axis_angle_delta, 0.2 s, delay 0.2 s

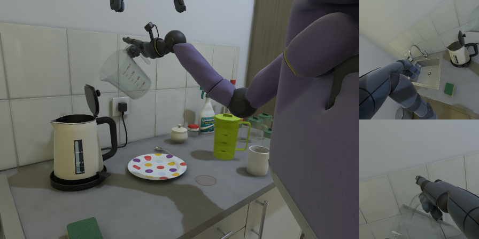R 622 -486 412, 84 16 -52, 31 -93 21, 0, tips 59 81 67, 26 20 53, 7 20 53. L 444 -41 507, 0 0 -100, -100 0 0, 83, tips 17 11 104, 26 -92 107, 7 -92 107. Camera 357 374 429, 6 -96 -26, -100 -8 5

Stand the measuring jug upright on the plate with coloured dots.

right position: -4.3 -1.1 -4.2; rotation: 0.69 -0.72 -0.03 17.7; thumb: 0.0 0.0 0.0; index: 0.0 0.4 -0.3; middle: 0.0 0.3 -0.7
left position: 0.0 0.0 0.0; rotation: -0.58 -0.78 0.21 0.1
